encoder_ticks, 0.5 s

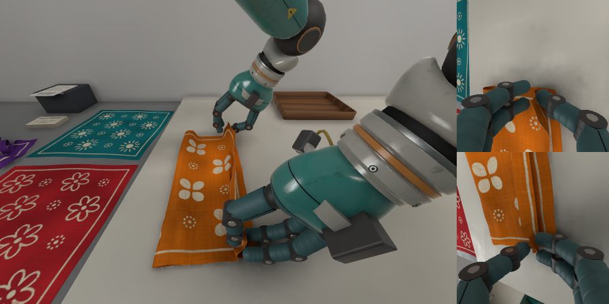R joints 87 55 -103 135 -135 37 29, 284 -20 831, 5 53 -85, -4 -85 -53, 5, tips 0 -12 145, 12 10 146, -12 11 146. L joints 107 1 -119 47 -82 77 -27, 557 7 832, 24 47 -85, -2 -87 -49, 6, tips 0 12 145, 12 -11 147, -12 -11 146. Torso joints 472. Base. Head 0 38. Camera 194 0 1035, 79 0 -61, 0 -100 0
3043,2671,872,3583,516,2471,2380,5,0,-12,145,12,10,146,-12,11,146,3270,2061,699,2581,1113,2927,1739,6,0,12,145,12,-11,147,-12,-11,146,472,0,0,2048,2049,2479

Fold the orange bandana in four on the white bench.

3056,2685,861,3588,524,2459,2376,21,0,-20,145,12,19,146,-12,19,146,3270,2049,704,2561,1118,2936,1729,21,0,19,146,12,-19,147,-12,-19,146,472,0,0,2048,2049,2479
